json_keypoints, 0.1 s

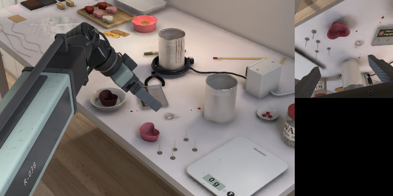R 223 692 896, 54 31 -78, -51 86 -1, 105. Camera 345 -319 1561, -10 83 -55, 99 10 -2
{"arm": {"points": [157.4, 655.2, 989.4, 254.4, 638.6, 896.5, 191.0, 746.4, 895.2]}}

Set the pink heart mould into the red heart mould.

{"arm": {"points": [155.9, 654.5, 961.9, 254.2, 638.6, 870.3, 190.9, 746.4, 868.9]}}
